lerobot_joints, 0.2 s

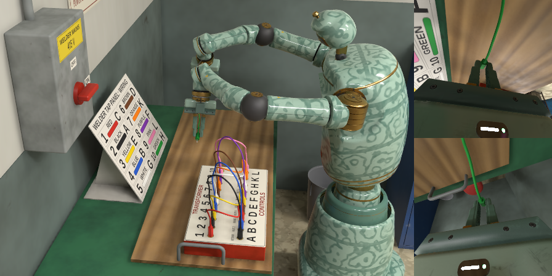R joints 122 13 -103 61 142 -135 8, 640 -183 136, 0 -41 -91, 100 -7 3, 14. L joints 112 17 -92 71 131 -134 17, 627 163 82, 3 33 -94, -99 -10 -7, 14. Torso joints 184. Base. Camera 393 1849 993, 10 -87 -48, -99 -12 1
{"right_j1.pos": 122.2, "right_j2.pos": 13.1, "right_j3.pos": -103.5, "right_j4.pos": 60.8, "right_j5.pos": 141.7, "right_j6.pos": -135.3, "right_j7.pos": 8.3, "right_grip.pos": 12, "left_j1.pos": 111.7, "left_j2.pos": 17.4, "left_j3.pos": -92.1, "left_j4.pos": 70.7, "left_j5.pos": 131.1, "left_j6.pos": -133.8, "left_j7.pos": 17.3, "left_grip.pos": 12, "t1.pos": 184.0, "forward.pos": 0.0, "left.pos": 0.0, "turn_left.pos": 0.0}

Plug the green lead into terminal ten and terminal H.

{"right_j1.pos": 121.1, "right_j2.pos": 16.4, "right_j3.pos": -98.9, "right_j4.pos": 63.8, "right_j5.pos": 139.2, "right_j6.pos": -129.0, "right_j7.pos": 8.2, "right_grip.pos": 0, "left_j1.pos": 112.8, "left_j2.pos": 22.4, "left_j3.pos": -88.9, "left_j4.pos": 78.3, "left_j5.pos": 130.9, "left_j6.pos": -128.0, "left_j7.pos": 22.1, "left_grip.pos": 0, "t1.pos": 183.9, "forward.pos": 0.0, "left.pos": -0.2, "turn_left.pos": 0.0}
